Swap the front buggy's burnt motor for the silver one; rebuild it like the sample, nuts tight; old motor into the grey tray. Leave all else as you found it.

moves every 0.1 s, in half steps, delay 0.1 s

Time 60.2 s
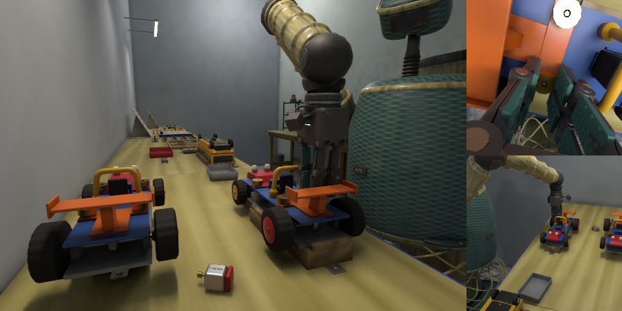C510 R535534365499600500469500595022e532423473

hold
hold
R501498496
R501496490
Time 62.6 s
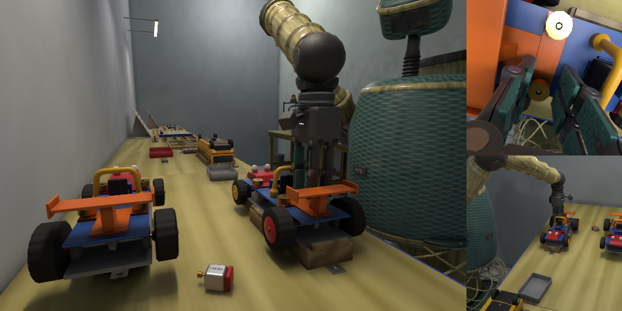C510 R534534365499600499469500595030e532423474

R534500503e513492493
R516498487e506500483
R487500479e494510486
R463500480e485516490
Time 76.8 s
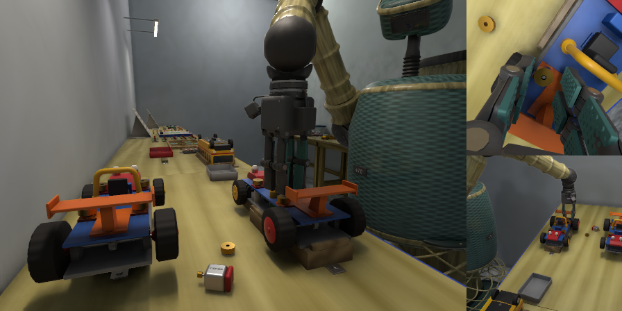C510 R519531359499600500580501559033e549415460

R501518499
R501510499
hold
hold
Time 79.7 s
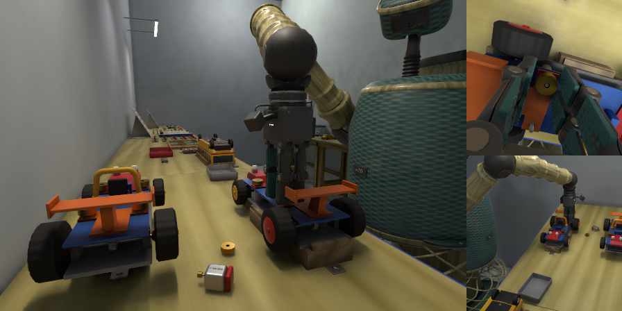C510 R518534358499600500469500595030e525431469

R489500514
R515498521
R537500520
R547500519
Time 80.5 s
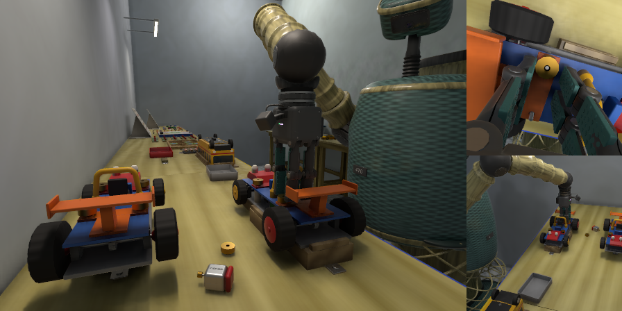C510 R524534361499600499469500595029e527429471

R463500480e487520487
R451500481e485522490
R453500484e486520491
R469500500e489510503
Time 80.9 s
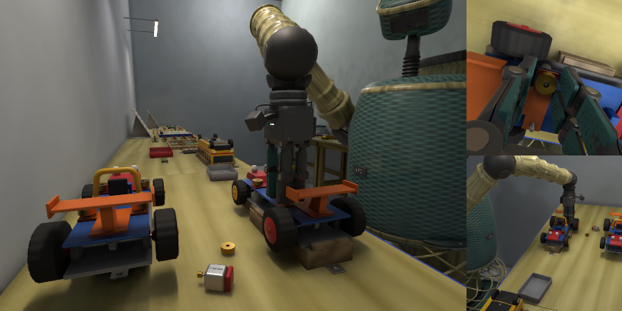C510 R516534357500600500469500595030e524433469

R489500514
R515500521
R538500519
R548500520
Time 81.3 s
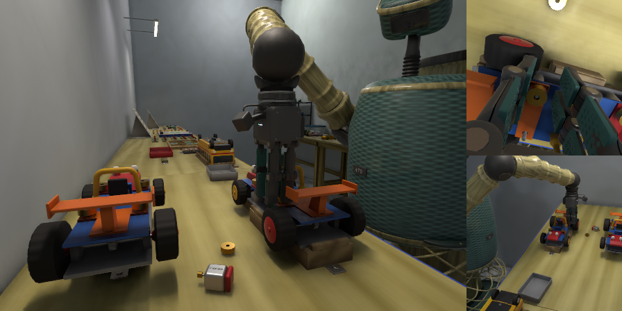C510 R516534359499600499469500595030e525431472

R546498519e513484510
R532498505
R513500487
R486500480
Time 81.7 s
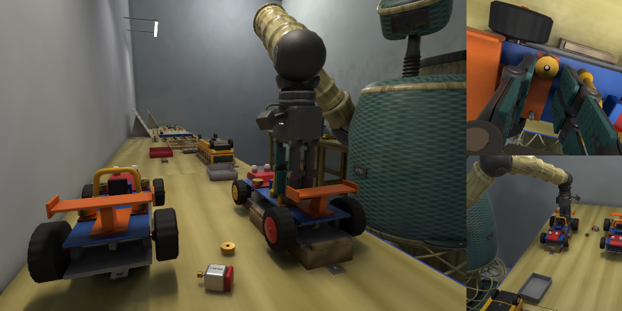C510 R523534361499600499469500595029e527428472

R463500480
R451500481e482522490
R455500486e480522494
R469500500
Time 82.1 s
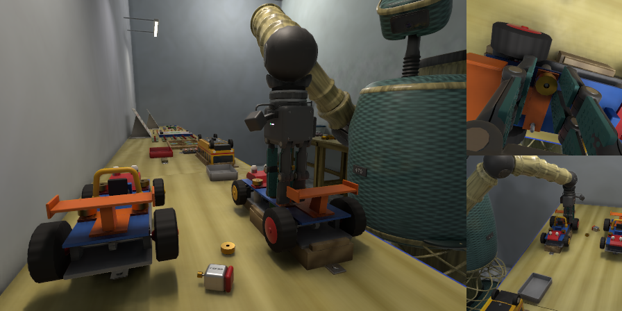C510 R516534357500600500469500595030e524433469

R489500514
R514500520
R537500520
R548498520e513480513
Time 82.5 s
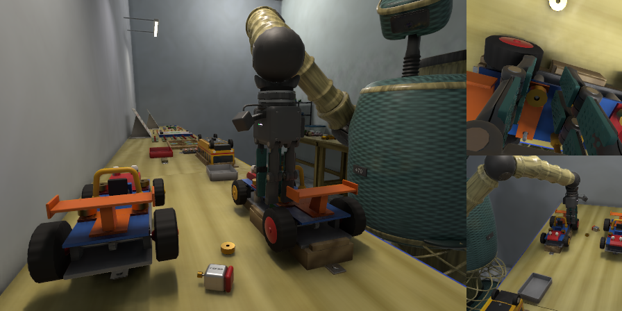C510 R516534359499600499469501595030e525431472

R548500520e513484510
R532500505e510492496
R514500489
R486500480
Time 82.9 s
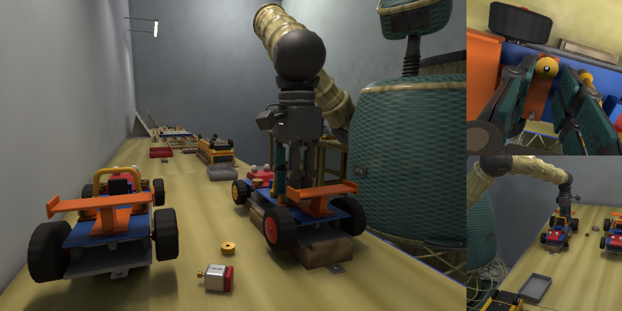C510 R524534361499600499469500595029e527429471

R463500480
R452500483e483522491
R455500486e482522493
R467500498
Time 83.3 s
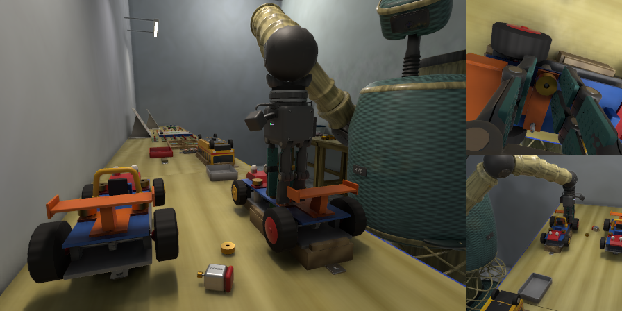C510 R517534358500600500469500595030e525431469

R487500513
R515500521
R538498522
R548498520e513482513
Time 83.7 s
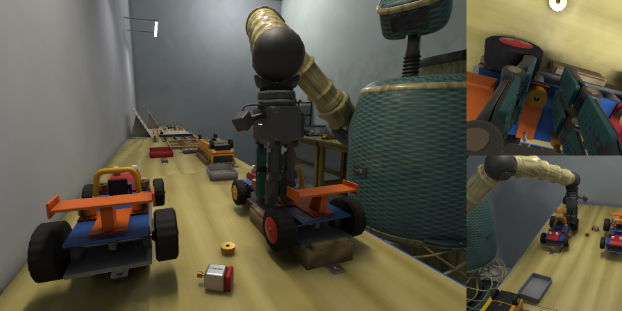C510 R516534359499600499469501595031e525430472

R546500522
R528500514
hold
R501500507
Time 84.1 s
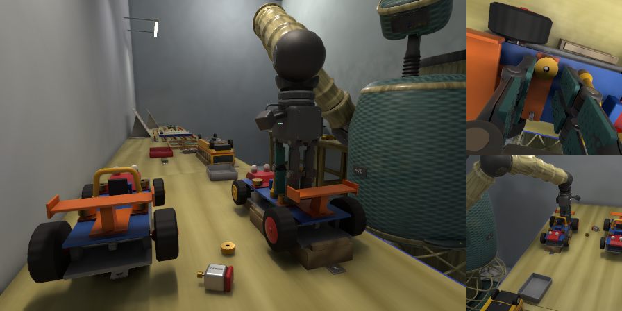C510 R523534361499600499469501595030e526428473

hold
R501500504
R504500496
R503500486
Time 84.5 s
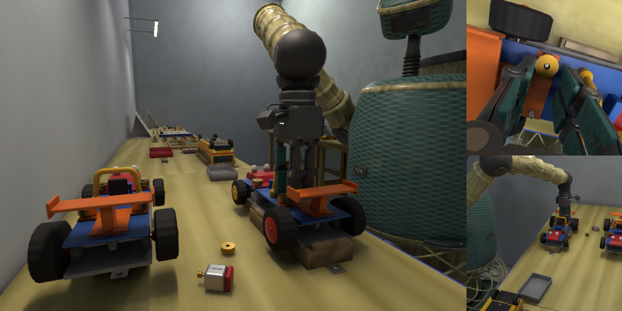C510 R523534362499600499468501595030e526428473

R486500480
R463500480e487520487
R451500481e482524490
R453502484e484520493
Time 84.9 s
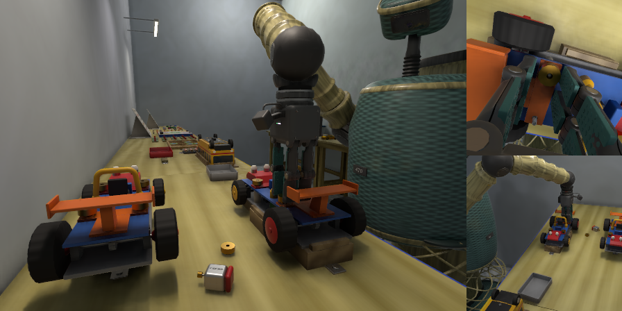C510 R519534358500600500469500595030e525432469

R469500500e489510503
R487500515
R514500520
R537500520
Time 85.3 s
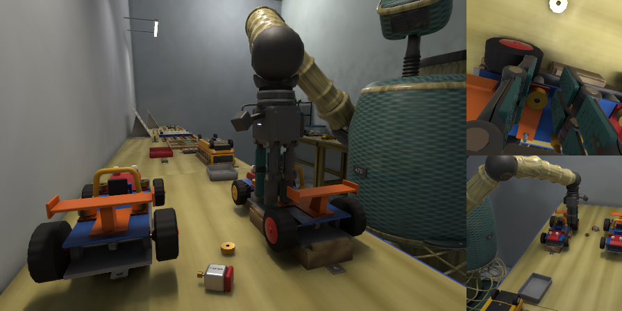C510 R513534358500600500469500595030e523433470

R548500520e513480513
R548500520e513484510
R534500503e510492496
R514498489
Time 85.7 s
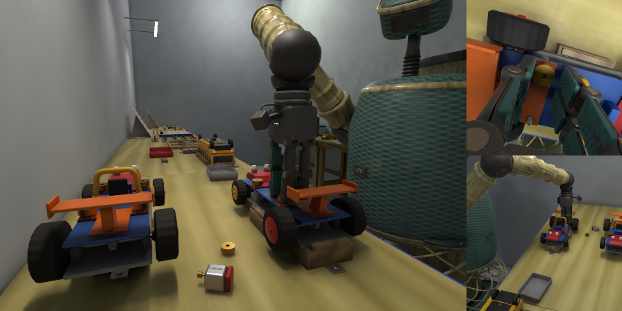C510 R522534361499600499469501595030e526429473

R486498480
R462500481
R452500480
R455502486e482522493
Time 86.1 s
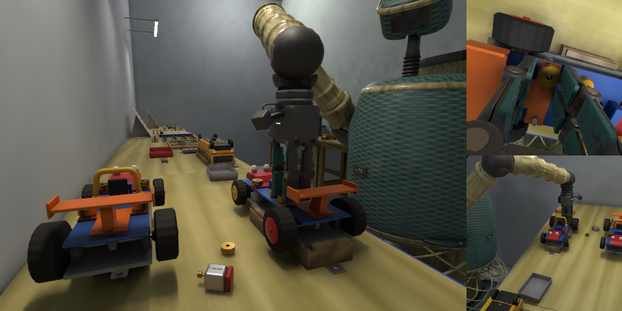C510 R520533359499600500469500595029e526430470

R469500500
R486500514
R515498521
R538498522
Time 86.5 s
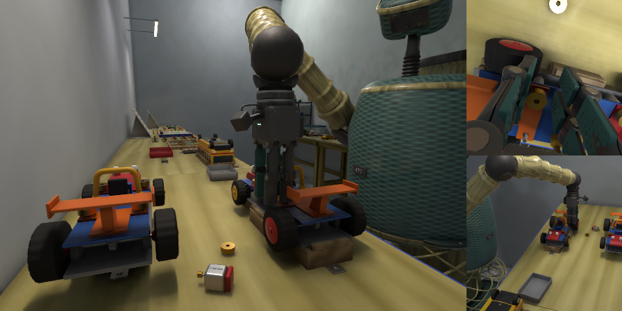C510 R513534358500600500469500595030e523433470

R546500522e513482513
R546500519e511486509
R534500503
R516500490
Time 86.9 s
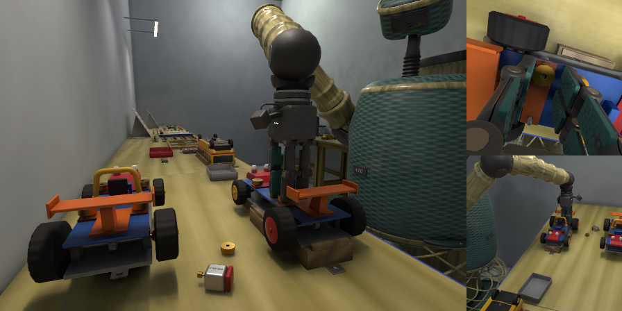C510 R522534361499600499469501595030e526429473

R487500482
R463500480
R451500481e482524490
R453500484e482522493
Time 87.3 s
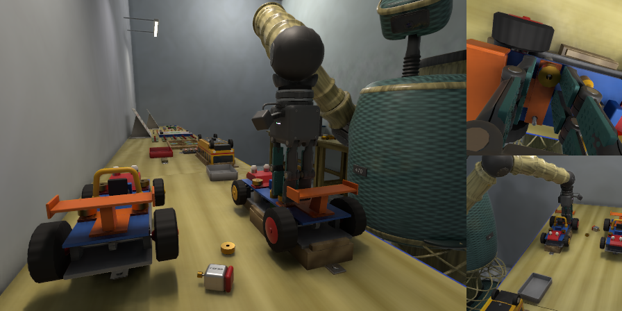C510 R520533359499600500469500595030e526430470

R469500500e487510504
R489500514
R515500521
R537500520
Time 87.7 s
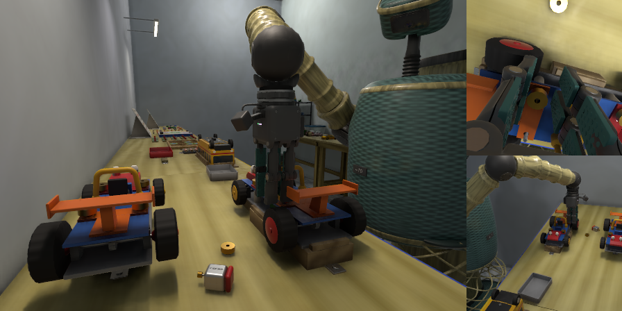C510 R514534359500600500469500595030e524432471

R546500522e515482513
R546498522e513484510
R532498505e510492496
R513498487e506500483
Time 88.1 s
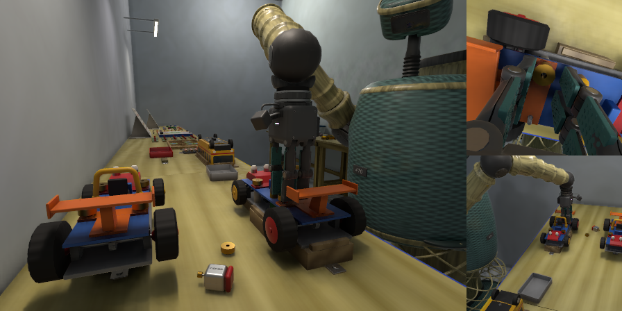C510 R523533361499600499469501595030e526428473

R487502482e496512482
R463502483e487518487
R452500480e483520489
R453500484e486518491
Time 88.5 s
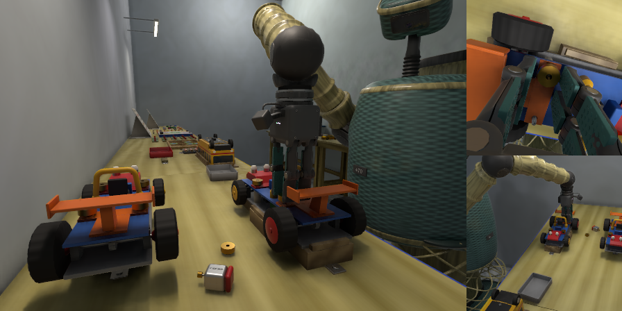C510 R519533358499600500469500595029e525431469

R470500501e490510504
R490500515
R515498521
R534498517
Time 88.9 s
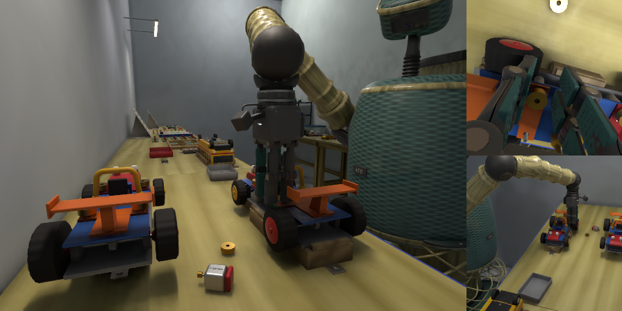C510 R514534358500600500469500595030e523433470

R527500507
R513502499
R503500494
hold
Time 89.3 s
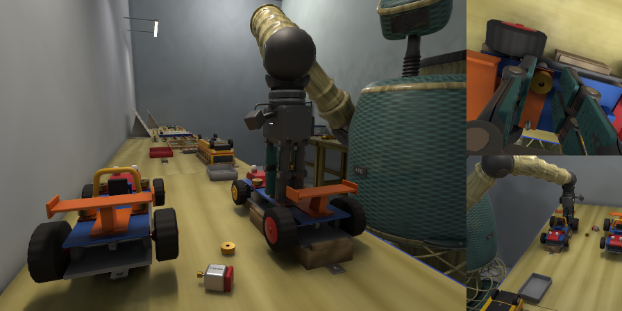C510 R518534360499600500469500595029e525430471

hold
R500500500500500500482
hold
hold
hold
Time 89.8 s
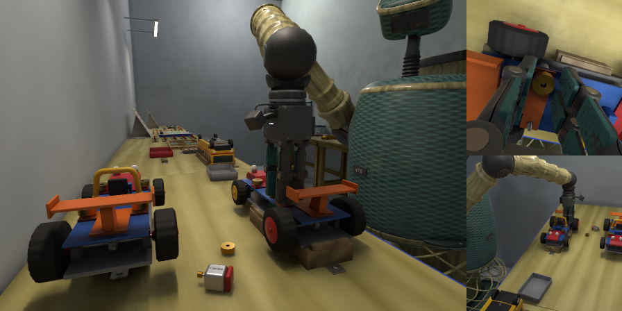C510 R519534359499600500469500595029e525430471

hold
hold
hold
hold
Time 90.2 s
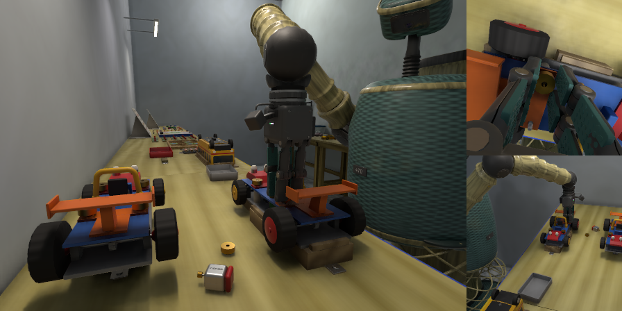C510 R519534359499600500469500595020e525430471

R500500500500498500500
R500498500500486500500e489510506
R500496500500474500500
R500496500500468500500
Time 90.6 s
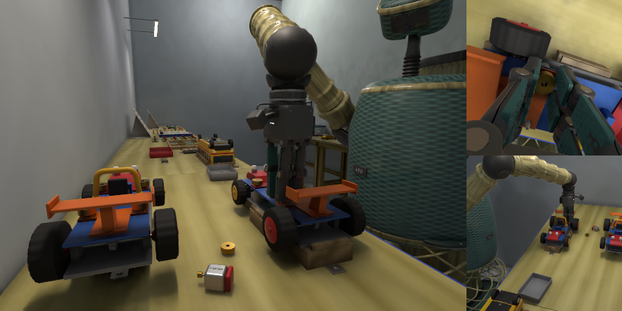C510 R519533359499600500462500593020e525431471

R500496500500470500500
R500498500500482500500
R500498500500494500500
hold
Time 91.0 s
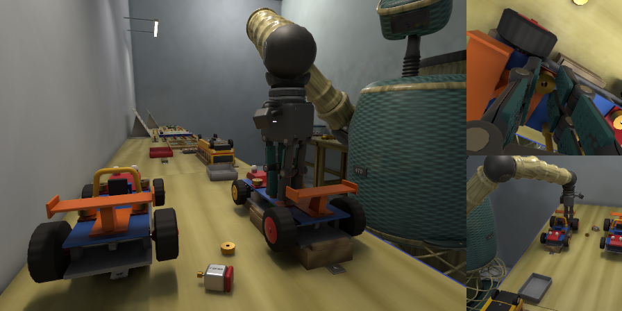C510 R519533359499600500447500585020e522433473

hold
R500486500e499500504
R497474500500502500500e500496508
R479472501500508500500e500496508
R459484504500514500500e496500507
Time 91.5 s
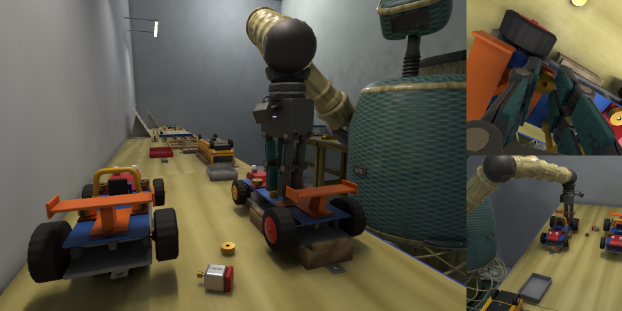C510 R518530359499600500447500585020e522433473

R438514505500516500500e486516503
R425542506500514500500e477530497
R421556505500512500500e472538494
R424556505499514501500e472536491
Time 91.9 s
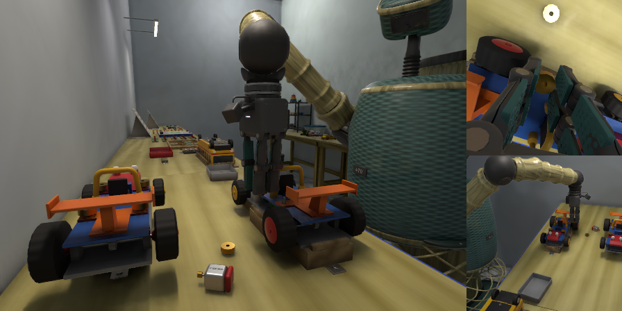C510 R504534361500600500457500590020e517438474

R432562505499514501500e473536490
R445564504500512503500e477536488
R466558503501510501500
R487546501500508500500
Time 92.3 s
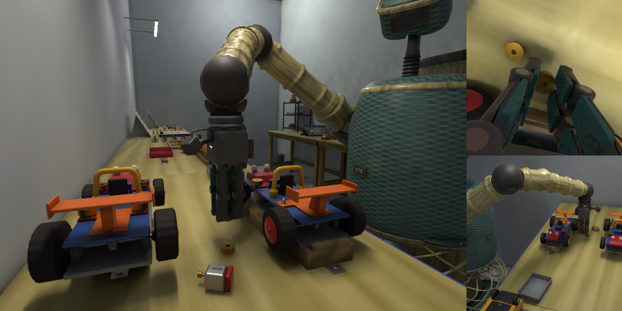C510 R490547361500600500466500594020e512446471

R497532500
R500522500
hold
hold
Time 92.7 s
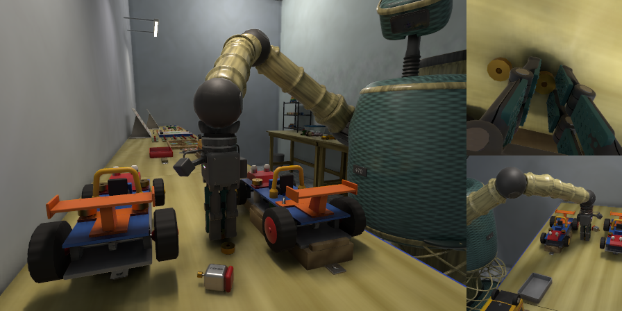C510 R489554362500600500469500595020e511448470

R500502500
R500504500
R500500500
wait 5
R500500500500500500513
hold
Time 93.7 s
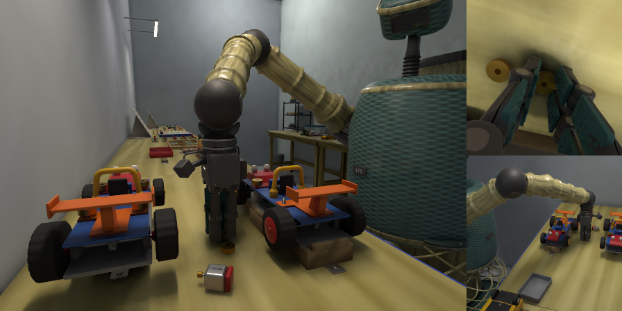C510 R489554362500600500469500595020e511448470

hold
hold
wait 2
R503478500
R503452503500502500500
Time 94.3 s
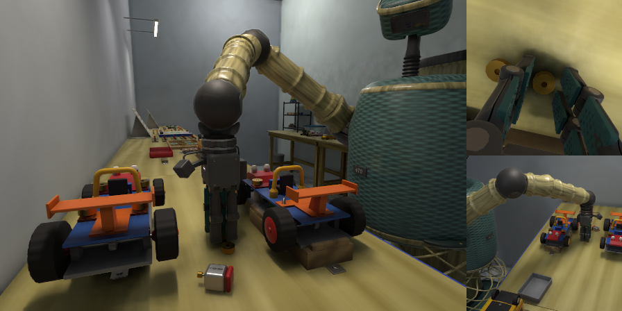C510 R489554362500600500469500595033e511448470

R511426517e517462528
R522416534500502500500e521452547
R533424557500502500500e525444565
R545438574500502500500e526444578
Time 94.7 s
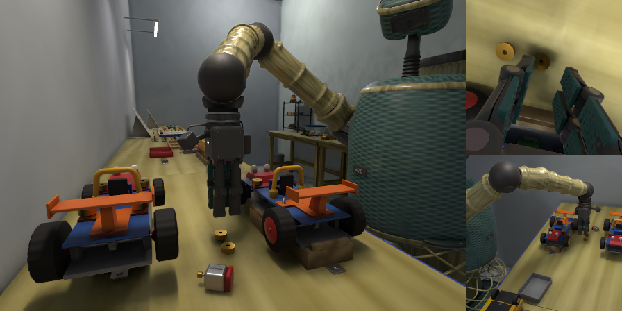C510 R491540365499600500470500595033e515440476

R549446581500502500500e526448584
R547456580501502499500e528456579
R535480558501502499500e518474555
R522506534501502499500e505490528
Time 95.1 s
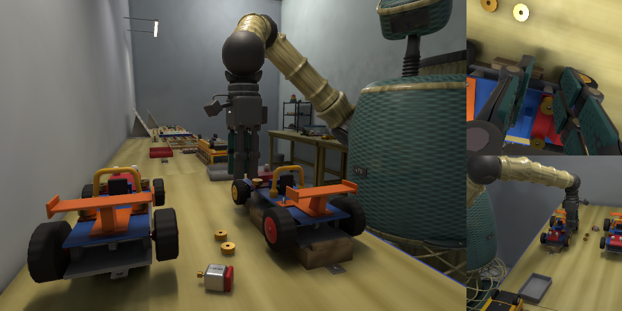C510 R502527384499600499472501596033e522427496

R508512514
hold
hold
R501502499
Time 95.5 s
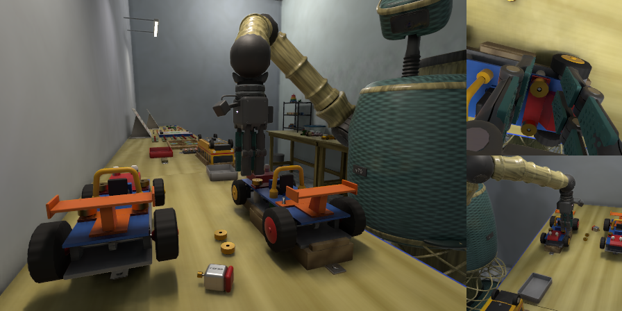C510 R504529386499600499472500596033e522427498

hold
R500510500
R499520499
R499524499
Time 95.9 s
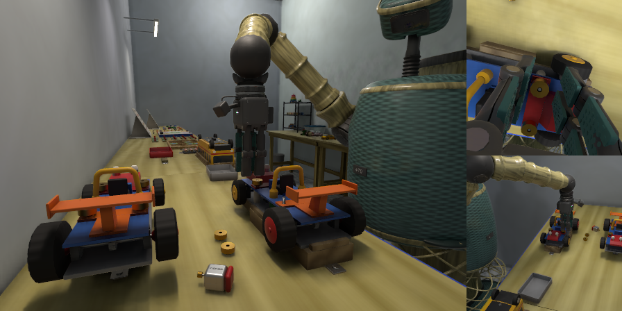C510 R504530386499600500472500596033e522428497

R499522499
R500512500
R500506500
hold
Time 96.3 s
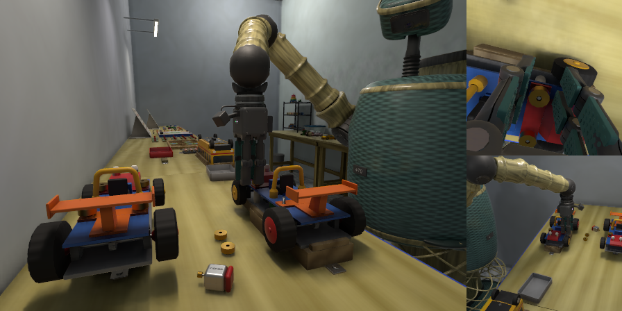C510 R504534386499600500472500596033e521428496

R500500500500500500467
hold
hold
hold
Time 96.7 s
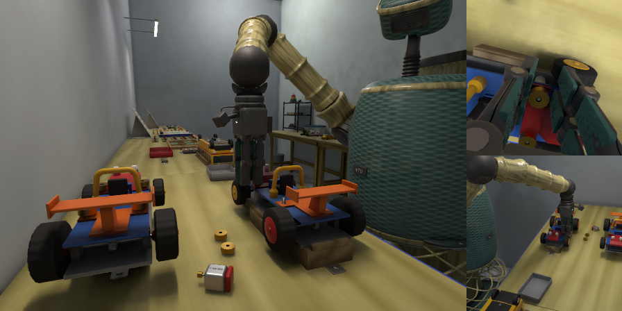C510 R504534386499600500472500596024e521428496

hold
hold
R501498499500486500500e490510504
R503498494500470500500
R503498494500464500500
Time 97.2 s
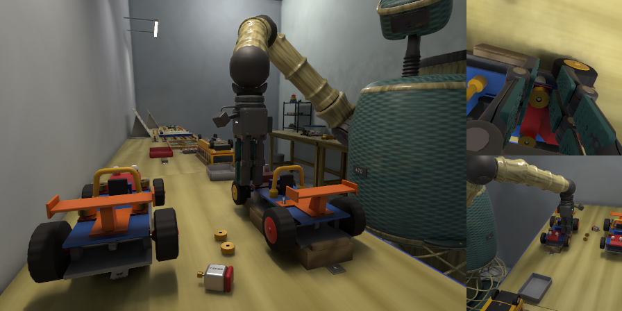C510 R504534386499600500466500594024e519430496

R503498494500466500500e482520504
R503498494500466500500
R504500496500464500500
R504498496500466500500
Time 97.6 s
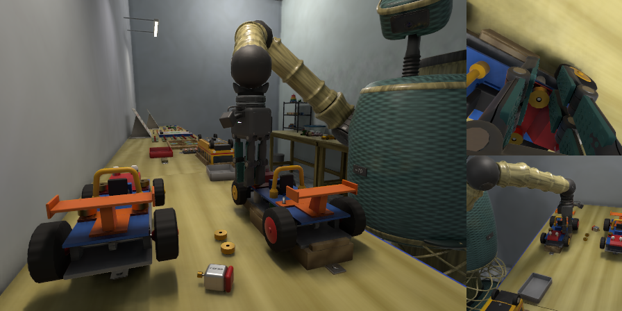C510 R504534385499600500442500582024e516434497

R504498496500470500500e486518503
R503498497500480500500
R501498499500492500510
R500500500500498500505
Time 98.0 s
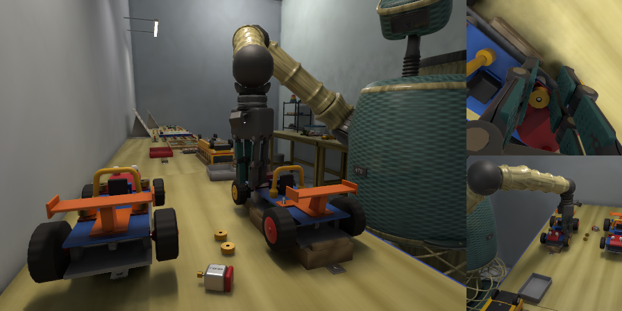C510 R505534384499600499428500570024e514436497

hold
R500500500
hold
hold
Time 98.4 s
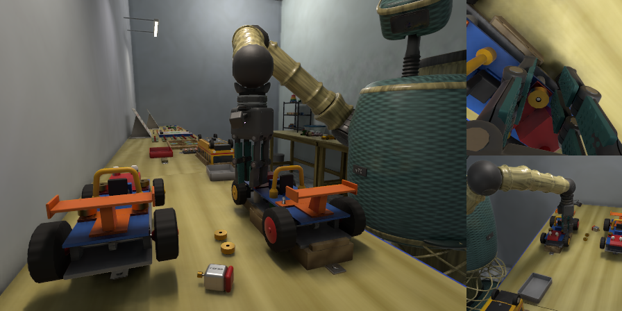C510 R505534384499600499428500569029e514436498

hold
R501478501500506500504
R507458501500516500500
R527448507500536500500e534458509
R549452516500556500500e549444510
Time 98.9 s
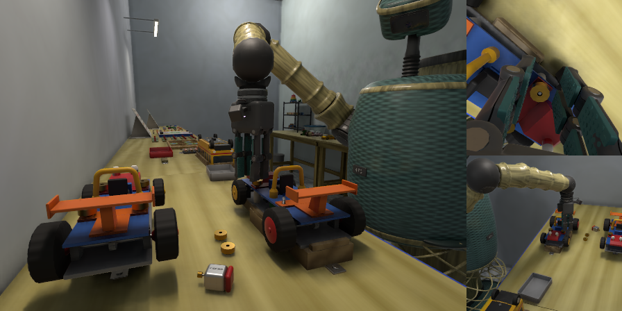C510 R506528384499600499435500576033e518431499

R573466526500564500500e565434512
R593484532501566499500e572432511
R590502529501566499500e572438502
R575516525500562500500e567446494
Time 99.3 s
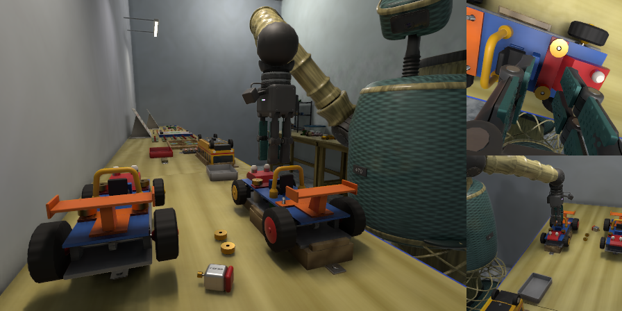C510 R523522390499600500477500597033e533416501

R549530516500552500500e547464485
R523536509501538499500
R504524501500518497500
R500508500
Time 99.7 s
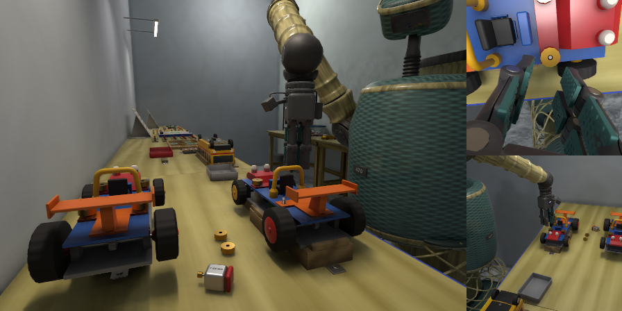C510 R532528393499600500510500600033e540411498

R500498500500500500500
hold
R499502499
R499512501
